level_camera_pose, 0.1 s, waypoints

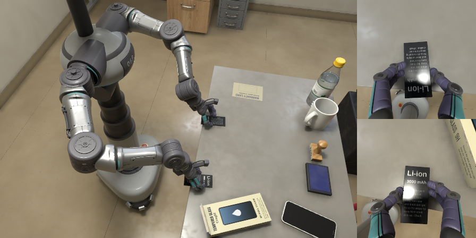R 70 781 354, 50 87 -4, 6 -8 -100, 37, tips 0 -26 96, 8 21 97, -8 24 97. L 125 781 594, 55 83 -6, -23 8 -97, 37, tips 0 27 96, 8 -20 97, -8 -24 97. Camera 1654, 0 80 60, 100 0 0
R518695339550587496506492400037t500500500i500500500m500500500 L531695399555583494477508403037t500500500i500500500m500500500

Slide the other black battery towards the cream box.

R514695331550587500513492401035t500501500m500499500 L525696397550587500487508401035t500499500i500501500m500502500
